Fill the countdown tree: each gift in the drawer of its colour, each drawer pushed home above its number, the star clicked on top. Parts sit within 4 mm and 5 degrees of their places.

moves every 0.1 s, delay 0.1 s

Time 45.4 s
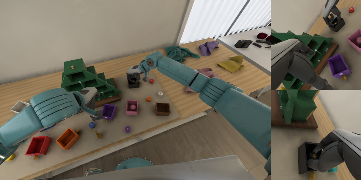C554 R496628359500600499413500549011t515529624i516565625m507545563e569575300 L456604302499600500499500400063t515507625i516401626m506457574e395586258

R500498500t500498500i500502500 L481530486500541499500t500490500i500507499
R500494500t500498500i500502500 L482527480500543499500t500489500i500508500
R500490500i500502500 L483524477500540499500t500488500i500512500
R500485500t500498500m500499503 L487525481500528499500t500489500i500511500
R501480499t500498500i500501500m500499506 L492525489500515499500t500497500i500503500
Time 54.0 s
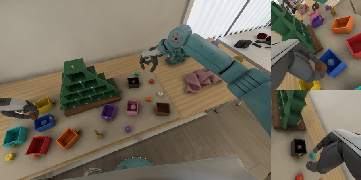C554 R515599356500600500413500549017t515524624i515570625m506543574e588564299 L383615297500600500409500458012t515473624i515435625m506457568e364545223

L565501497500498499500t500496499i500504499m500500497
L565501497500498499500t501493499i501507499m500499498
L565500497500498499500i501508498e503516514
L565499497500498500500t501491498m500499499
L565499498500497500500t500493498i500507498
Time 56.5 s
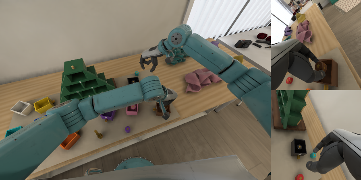C554 R515599356500600500413500549017t515524624i515570625m506543574e588564299 L535617311500600500417500444013t515473624i515435625m507456568e445582282

Lt500496499i500504499m500500497
Lt500497499i500503499m499500500
L500502501m500500502
L499505503500499500500e499498502
L499511503e497496504
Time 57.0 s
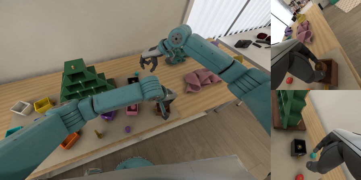C554 R515599356500600500413500549017t515524624i515570625m506543574e588565299 L535618311501600500417500444013t515474624i515434625m506456566e444581283

L499517502t500495499i501505499e496495504
L500519500i501506499e497495504
L500517500m500500499e497494505
L500513500e498495504
Li501505499
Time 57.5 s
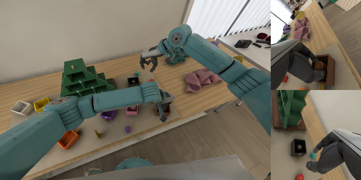C554 R515598356500600500413500549017t515524624i515570625m506543574e588564299 L535625312500600500418500443013t515473624i515435625m507456567e443579284

hold
L499500500i500504499m500500501
Lt500496500i500504499
L500500500t500498500i500502500
L500499500t500500499i501500500m500500499
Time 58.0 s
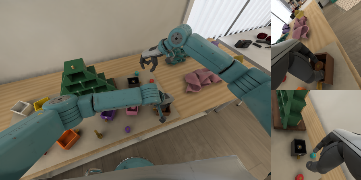C554 R515598356500600500413500549017t515524624i515570625m506543574e588564299 L535627312500600500418500443013t515474624i515435625m507456567e443578285

Lt500501500i500499500
L500499500t500502500i500499500
L500497500t500502500i500498500
L500493500t500502500i500497500
L500488500i500496500m500500503e500491505
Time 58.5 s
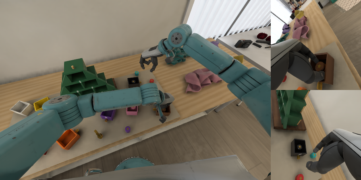C554 R515598356500600500413500549017t515524624i515570625m506543574e588564299 L535626312500600500418500443016t515476624i515433626m507456566e443578285

L501483500m500500505e499484510
L500485500m500500506e499484510
Lm499500505
L500498500
Lm500500502
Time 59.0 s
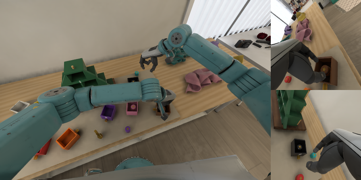C554 R515598356500600499413500549017t515524624i515570625m506543574e588564299 L535620312500600500418500443019t514477624i515429626m506457573e442572288

Lm500500501
R508497500 Lt501506501i500495500
R522491501e516492495 Li500494500
R537486502e524488491 L500497504
R548481503 L501490511500501500500t500503500
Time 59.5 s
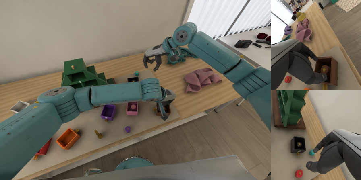C554 R524595357500600500413500549017t515524624i515570625m506543574e594562297 L535620313500600500418500443027t515482625i515423626m506457574e442572288

R553479503 L502490523500502500500
R554479503 L502498538500504501500
R549481503 L502505546500505501500e515481508
R541484503 L502509546500504500500e519483506
R528489502 L501513538501503499500e520493500
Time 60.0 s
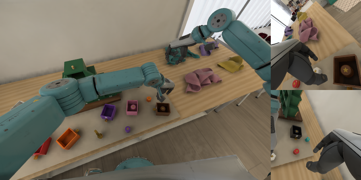C554 R550585358499600500413500549017t515524624i515570625m506543574e607556290 L536619332499600499414499449029t515484625i515422626m506457574e449564291

R513495500 L500518523
L500516511501501500500
hold
hold
hold
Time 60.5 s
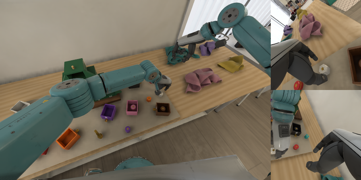C554 R553584358500600499413500549017t515524624i515570625m506543574e608555289 L536625338500600500413500451029t515484625i515422626m506457574e454565290

hold
L499510500t500493500i500506500
L499518500t500488500i500512500
L500515499499500500500t500494499i500505499
L500506499t501484496i501515496m500500498
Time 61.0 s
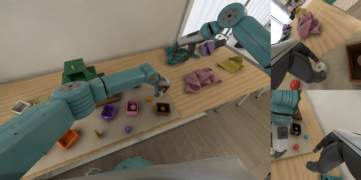C554 R553584358500600499413500549017t515524624i515570625m506543574e608555289 L536630338500600500413500451018t515476625i515430626m506457574e455567289

L500501500t500497500i500504500m500500501
Lt501492498i501508498m500500499
Lt502481494i503519494m500500497
L498498500t503472489i504527489
L491486496500496500500t502475490i503525490m500500497
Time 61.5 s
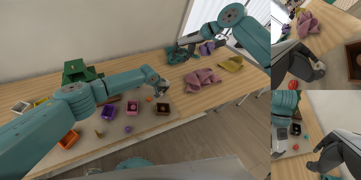C554 R553584358500600500413500549017t515524624i515570625m506543574e608555289 L536630338500600500413500451010t516471623i516435624m506457571e456568289

L481475491500490500500t502475491i504525490m500500497
L466474485500485500500t501477492i504523492m500500497
L453480479500481500500t501481494i503519494m500500497
L446486476500477500500t502484495i500517494m500500497
L443490475499474500500t502487497i501514496m500500497e447505490
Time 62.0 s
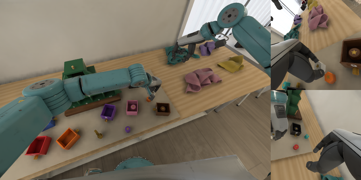C554 R553584358500600499413500549017t515524624i515570625m506543574e608555289 L519619331500600501428501431009t515470624i516435625m506456567e435567291

L441493475499471501500t502490497i501511497m500500497e452506487
L440496475499470501500t501492498i501509498m500499498e458508483
L440497476499469501500t501493498i501507498e462509480
L440498477499468501500m500499499e466508479
L440499477499466501500e470508478
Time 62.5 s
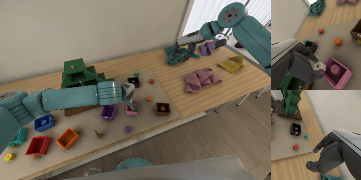C554 R553583358500600500413500549017t515524624i515570625m506543574e608555289 L485616317501600501480501402011t515471624i515435625m506455563e406571281

L440500477499465501500t501490498i502510498e472508477
L440501477499465501500t501486496i502514496e474507476
L440501478499465501500e475506476
L440501478499464501500t501487497i502513496e476504475
L440501477499464501500t500489497i502511497e475498475
